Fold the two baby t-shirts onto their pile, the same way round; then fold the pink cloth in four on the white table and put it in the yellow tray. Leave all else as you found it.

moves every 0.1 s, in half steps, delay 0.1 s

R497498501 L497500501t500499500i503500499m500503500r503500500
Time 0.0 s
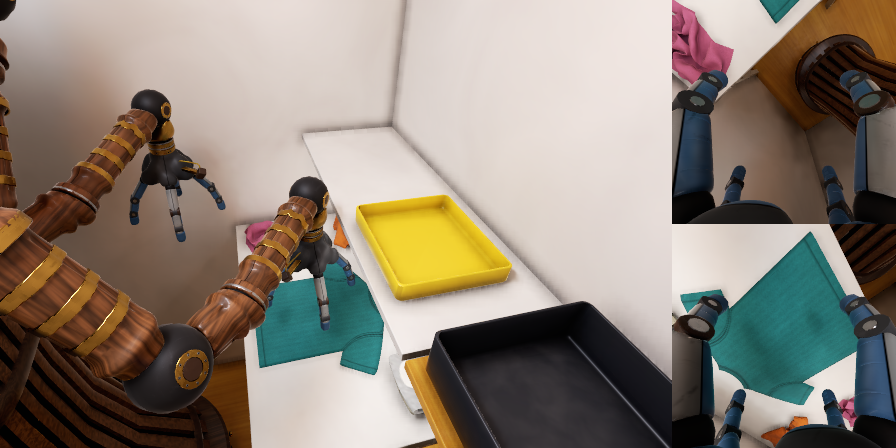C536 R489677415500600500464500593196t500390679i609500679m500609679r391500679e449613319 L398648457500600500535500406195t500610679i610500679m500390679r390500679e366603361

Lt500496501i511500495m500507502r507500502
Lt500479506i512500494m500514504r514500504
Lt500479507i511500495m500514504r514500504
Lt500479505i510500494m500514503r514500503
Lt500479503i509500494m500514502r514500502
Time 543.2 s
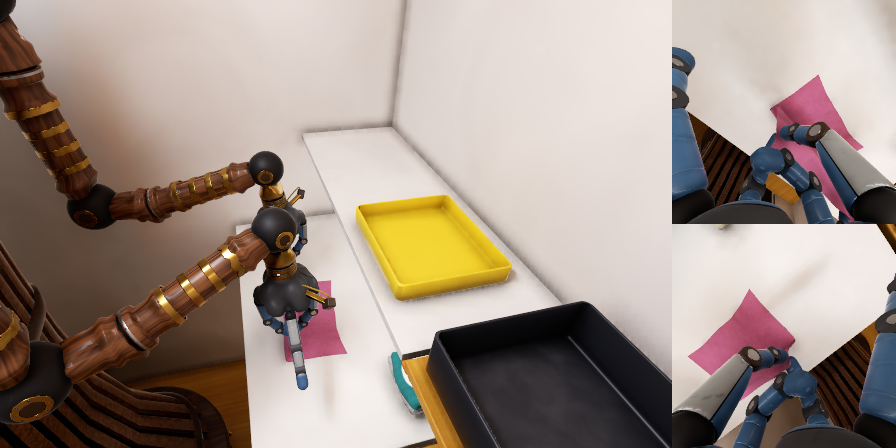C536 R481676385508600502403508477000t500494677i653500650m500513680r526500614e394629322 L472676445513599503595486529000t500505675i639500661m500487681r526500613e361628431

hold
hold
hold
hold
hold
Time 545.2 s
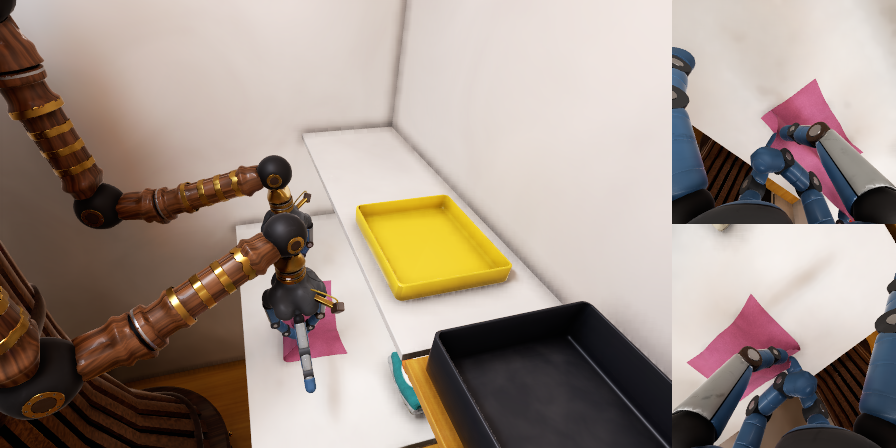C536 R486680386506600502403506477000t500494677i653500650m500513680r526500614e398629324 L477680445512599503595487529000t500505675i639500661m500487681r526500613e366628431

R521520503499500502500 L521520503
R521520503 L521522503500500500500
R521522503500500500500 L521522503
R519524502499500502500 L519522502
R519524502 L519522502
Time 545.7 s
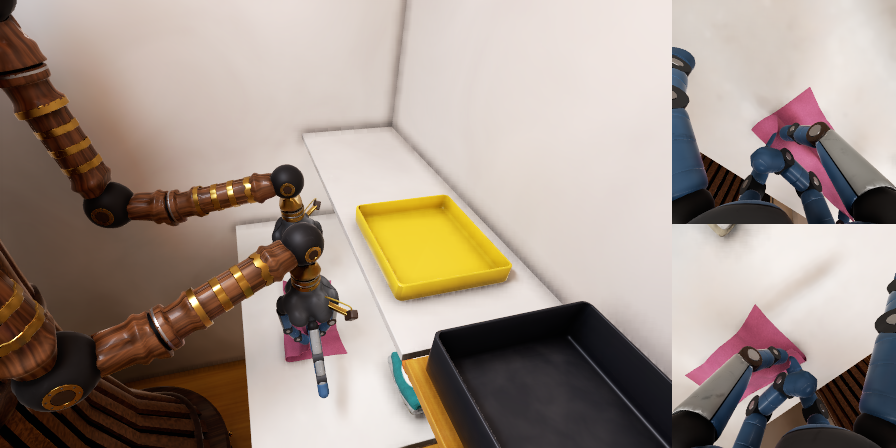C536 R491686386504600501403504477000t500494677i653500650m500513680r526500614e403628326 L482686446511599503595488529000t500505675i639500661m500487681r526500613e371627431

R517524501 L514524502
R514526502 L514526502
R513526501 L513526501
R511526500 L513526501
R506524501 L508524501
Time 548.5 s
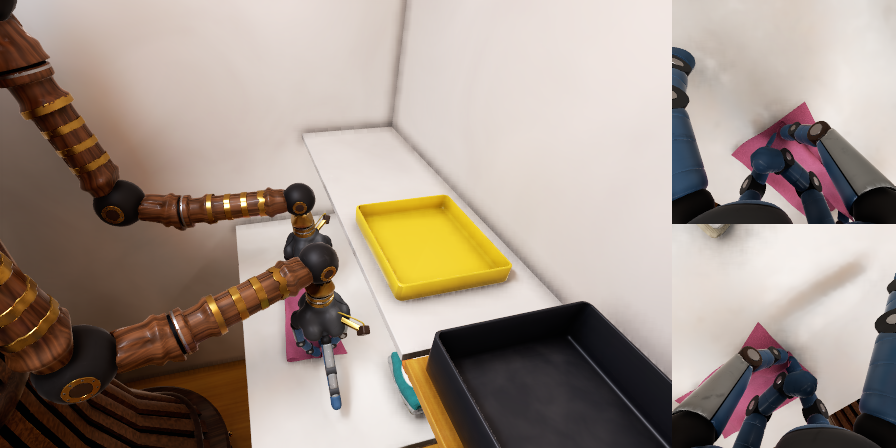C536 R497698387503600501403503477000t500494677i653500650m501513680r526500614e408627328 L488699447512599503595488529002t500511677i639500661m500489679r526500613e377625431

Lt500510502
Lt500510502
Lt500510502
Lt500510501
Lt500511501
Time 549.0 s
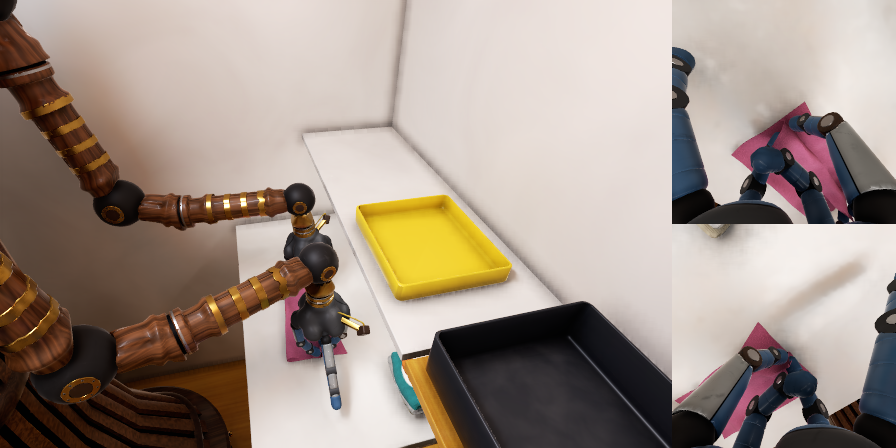C536 R497698387503600501403503477000t500495676i653500650m501513680r526500614e408627328 L489699447512599503595488529017t500527680i639500661m500490679r526500613e377625431

Lt500512502
Lt500513502
Lt500514502
Lt500514501
Rt500502498 Lt500514501
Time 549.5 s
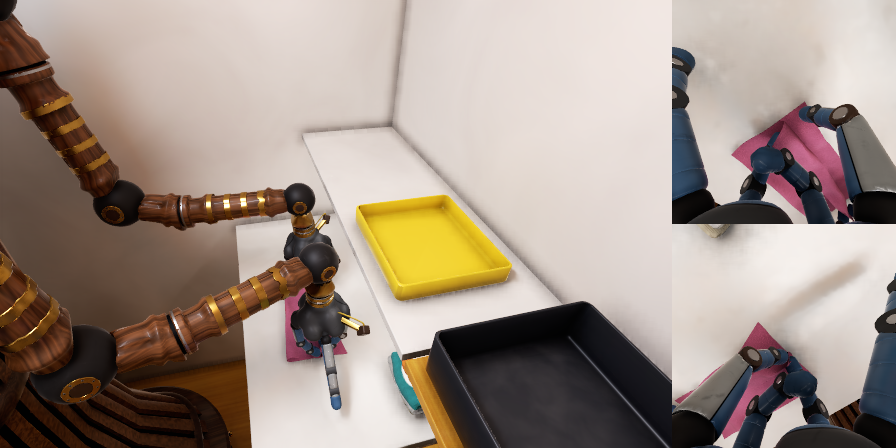C536 R497698387503600501403503477000t500495676i653500650m501513680r526500614e408627328 L489699447512599503595488529039t500548683i639500661m500490679r526500613e377625431

Rt500490503 Lt500515500
Lt500515500
Rt500490502 Lt500515499
Rt500490502 Lt500515499
Rt500490502 Lt500515498
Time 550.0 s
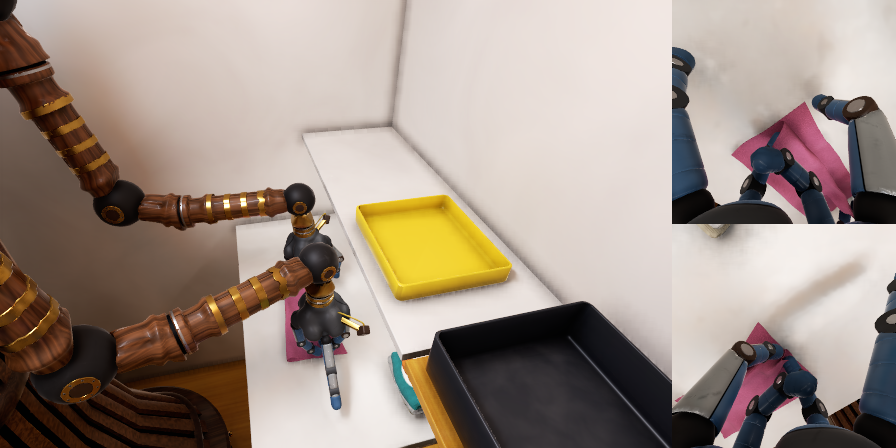C536 R497698387503600501403503477008t500482679i653500650m500510679r526500614e408627328 L488699447512599503595488529063t500572683i639500661m500490679r526500613e377625431

Rt500490501 Lt500515498
Rt500490501 Lt500514497
Rt500490501
Rt500488501
Rt500487501
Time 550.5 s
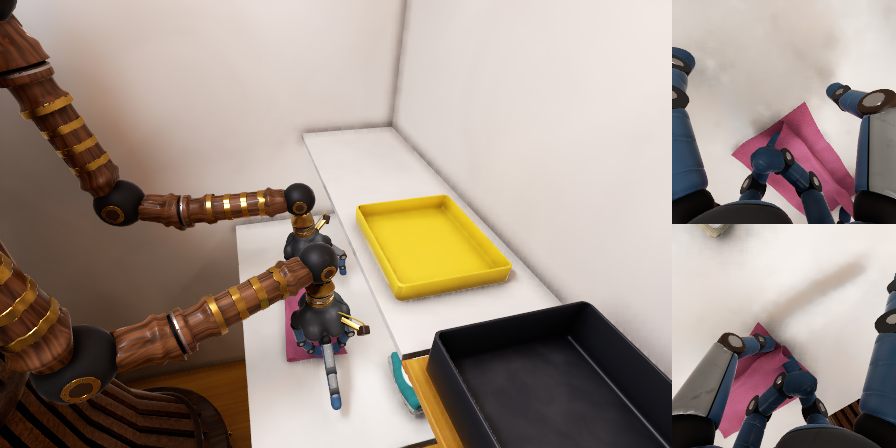C536 R497698387503600501403503477023t500467681i653500650m500510679r526500614e408627328 L488699447512599503595488529081t500590680i639500661m500490679r526500613e377625431

Rt500486502
Rt500484502
Rt500484501
Rt500485500
R502498501t500485499 L502498501501500498500
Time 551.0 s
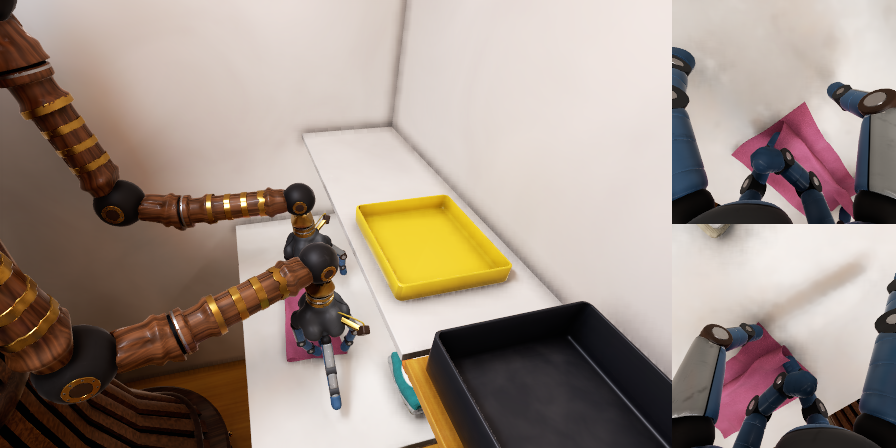C536 R497698387503600501403503477050t500440683i653500650m500510679r526500614e408627328 L488699447512599503595488529081t500591679i639500661m500490679r526500613e377625431

R506496501501500498500t500485499 L504496502502500496500
R510494502502500495500t500485498 L508494501502500495500
R512494503502500495500t500484498 L511492500501500492500
R514494504501500492500t500485497 L514492502502500490500
R519492506502500490500t500489497 L516494503502500490500
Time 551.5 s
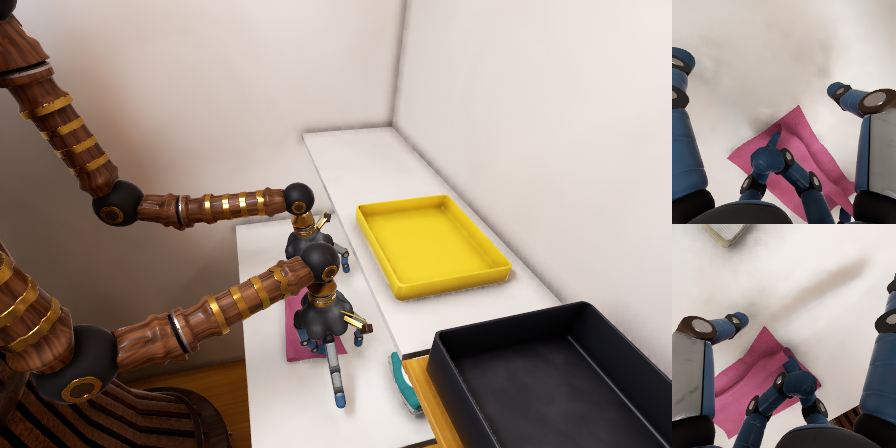C536 R501697388507600502403508477075t500416681i653500650m500510679r526500614e408627329 L492697448517598505594482529081t500591679i639500661m500490679r526500613e376625431

R519494506502500490500t500494498 L518496504503500488500
R520498505503500488500 L518498504503500488500
R520500505503500488500t500499500 L519498502503500488500
R520498505503500488500 L519498502504500486500
R518498504503500488500 L516500503503500488500
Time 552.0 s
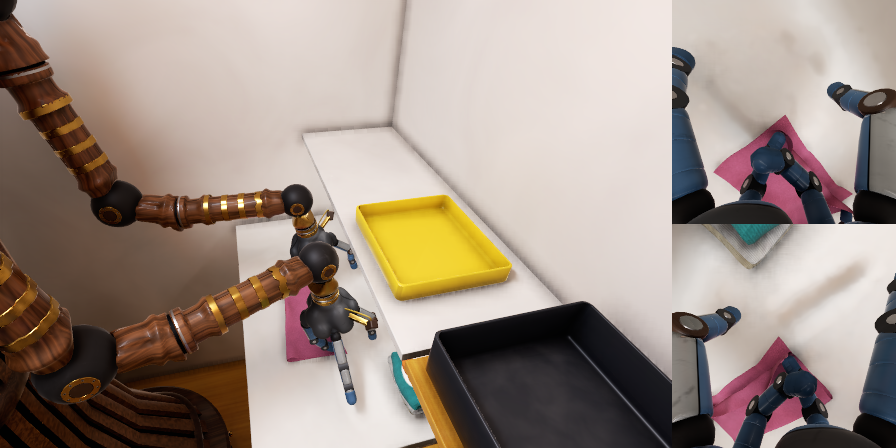C536 R507697390517598505404518477081t500409679i653500650m500510679r526500614e408627328 L498697449528596507592471528081t500591679i639500661m500490679r526500613e375626431

R513500501502500490500 L512500503502500490500
R509500500503500493500 L510498502501500492500
R506500501502500495500 L505498502
L502498501
R500498500 L500498500501500498500
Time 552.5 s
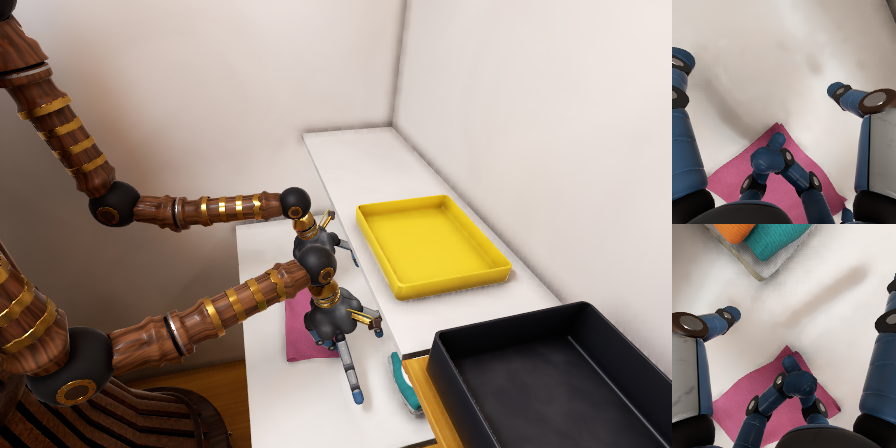C536 R510697390523597506405524477081t500409679i653500650m500510679r526500614e407627328 L501697449532594508590467528081t500591679i639500661m500490679r526500613e374626431

hold
hold
R495488496 L495488498499496502500
R492478494500502500500 L491480496497492503500
R487468490 L488472492494488504500
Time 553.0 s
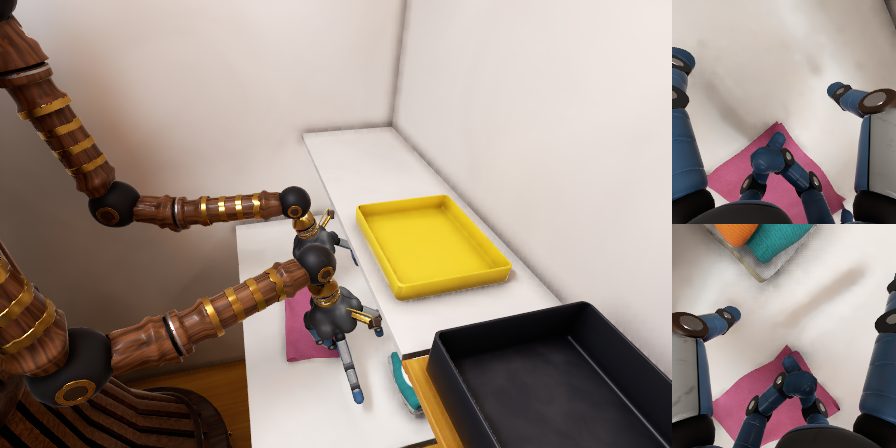C536 R509695390523597506405524478081t500409679i653500650m500510679r526500614e406628327 L500695449532594508589467530081t500591679i639500661m500490679r526500613e374626431

R483462484500504500500 L483470488492484507500
R476466476501504498500 L480474480491478509500
R471474472501504498500 L477484472491472511500
R467478470501504498500 L476488465491470511500
R468482468502502496500 L476490461491470509500
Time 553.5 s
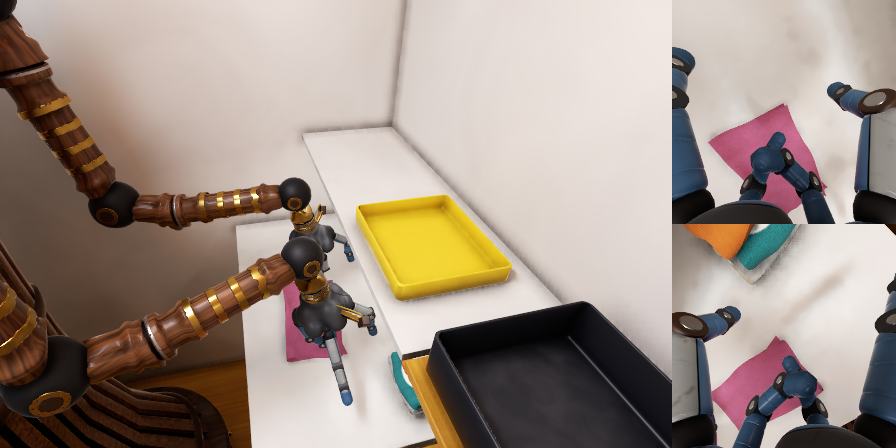C536 R503687383525597507405526482081t500409679i653500650m500510679r526500614e398629323 L494689443523597507582477552081t500591679i639500661m500490679r526500613e374626430

R466486467502502495500 L477492459491472509500
R465488467502502495500 L478494457491472509500
R464490468503502493500 L479494458491470509500
R464492468503502493500 L482496457492468507500
R464494468501502494500 L488496459493468506500
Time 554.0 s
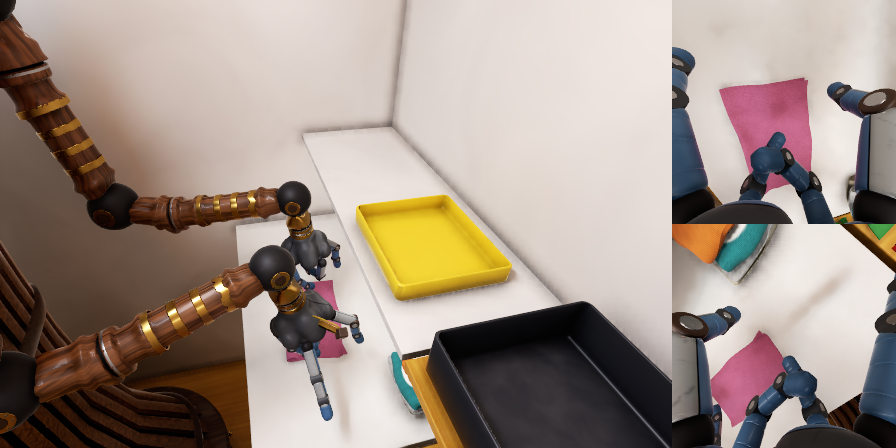C536 R494683375531595509406532484081t500409679i653500650m500510679r526500614e383629316 L489688431514599505564487575081t500591679i639500661m500490679r526500613e375626428

R464496468501504494500 L491498461493470506500
R466500469502504495500 L495500463493470506500
R469500471502502495500 L497502463494468504500
R472498474502500495500 L499504462496468505500
R472498474502502496500e458492490 L499504462498470505500e520494480
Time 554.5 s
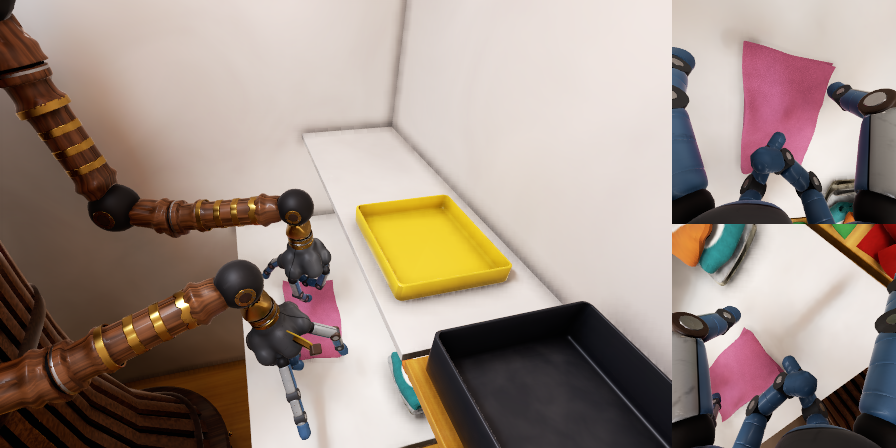C536 R486683367536593510408537487081t500409679i653500650m500510679r526500614e369627310 L487689421508600503539494592081t500591679i639500661m500490679r526500613e378625425

R472500474500502496500 L499506462498470505500
R472500474500502496500 L499508462498468505500
R469498475502502495500 L500508465498468505500
R465498475502502495500 L500508465496468505500
R459498475503500493500 L500512467496468505500
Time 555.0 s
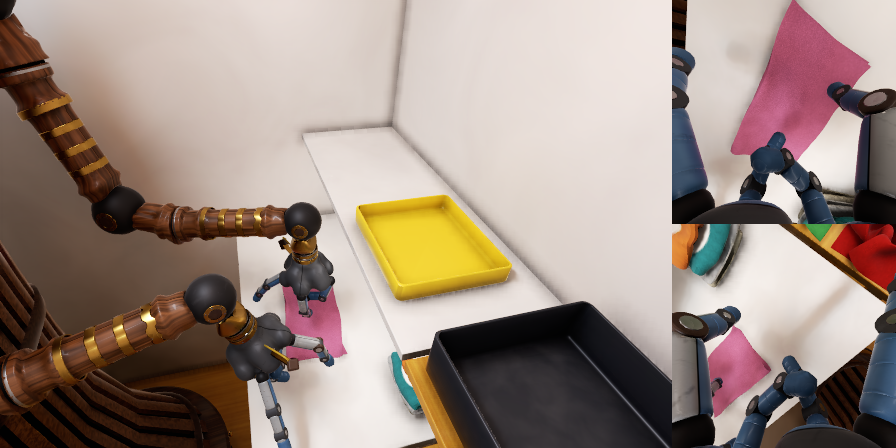C536 R479683360539591511409540489081t500409679i653500650m500510679r526500614e360624307 L488691412503600502513497599081t500591679i639500661m500490679r526500613e382623422

R450500475502500490500e441472460 L501514474496470505500
R436504476503502488500e436464443 L500516485497474503500
R430508480503502488500e435458431 L500516491500480500500
R436512482503500488500e447458432 L499514497500486500500
R447514487502500490500e457462450 L502512501500492500500
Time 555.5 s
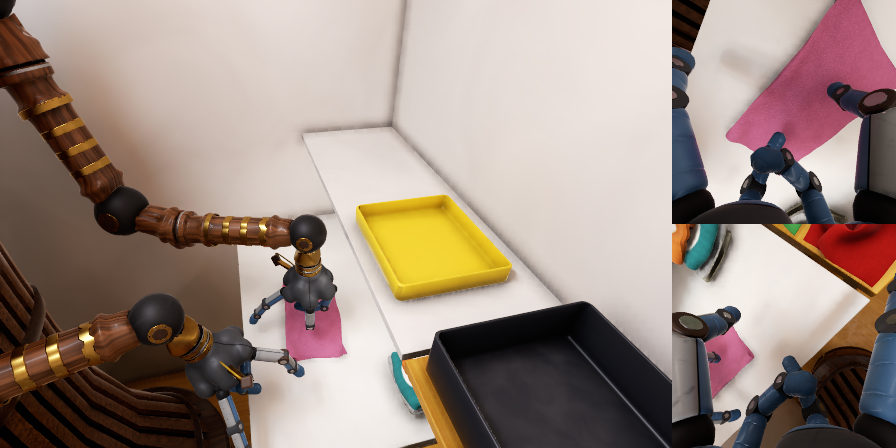C536 R463684353549586513414550491081t500409679i653500650m500510679r526500614e340613290 L488696406500600501487499599081t500591679i639500661m500490679r526500613e385622419

R460512491501500492500e464472473 L503510503500496500500
R472510494502500495500e471480487 L501506503498498499500
R486504498502500496500 L499502502498498499500
R494500499 L497500501
hold
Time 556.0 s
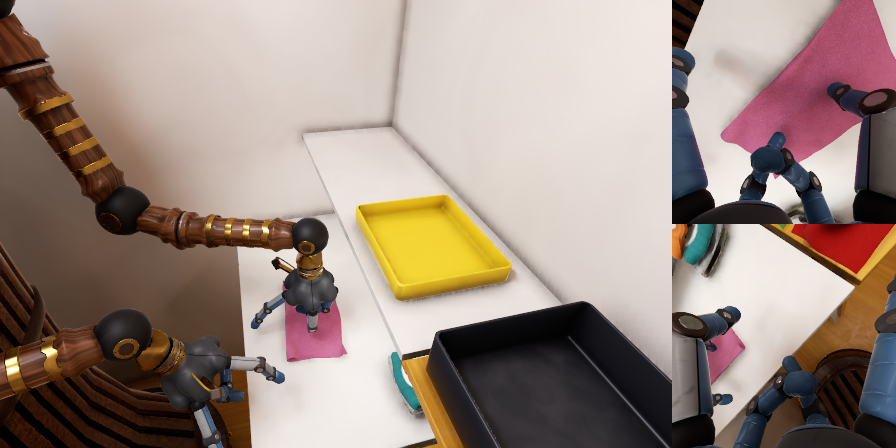C536 R457686352552584514416554492081t500409679i653500650m500510679r526500614e334608286 L489698406499600500484500599081t500591679i639500661m500490679r526500613e386622419

hold
L497500501
L497504501
L497508501
L497510501
L497510501
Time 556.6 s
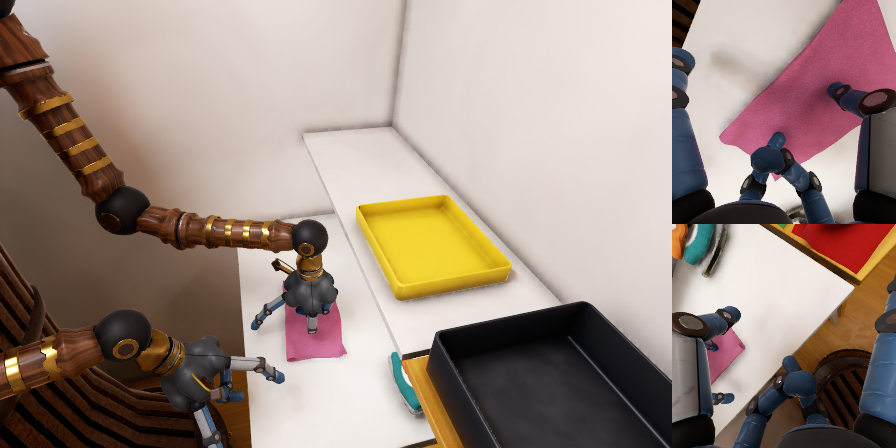C536 R457687351552584514416554492081t500409679i653500650m500510679r526500614e334608286 L489699406499600500484500599081t500591679i639500661m500490679r526500613e386622419

L498508499
L500506500
L497504501
L497502501
hold
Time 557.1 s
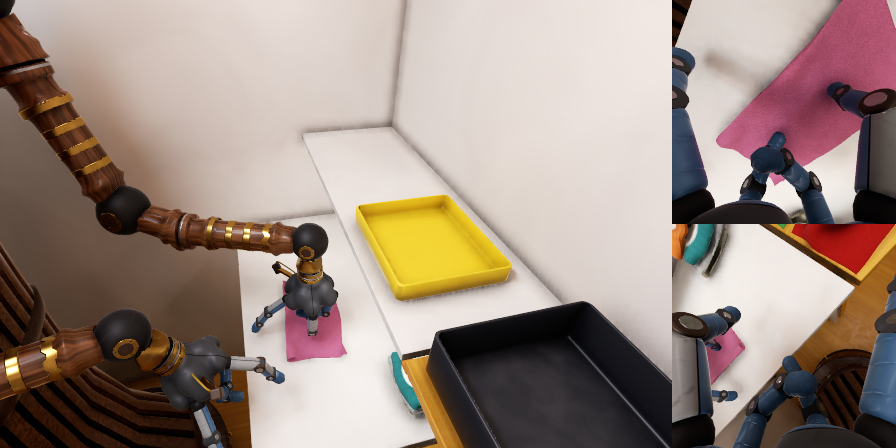C536 R457686351552584514416554492081t500409679i653500650m500510679r526500614e334608286 L489701406500600500484500599081t500591679i639500661m500491679r526500613e386622419

hold
L497502503
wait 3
L496502500500502500500
L493502501502506501500
L491502500503510499500
L489502500501514498500
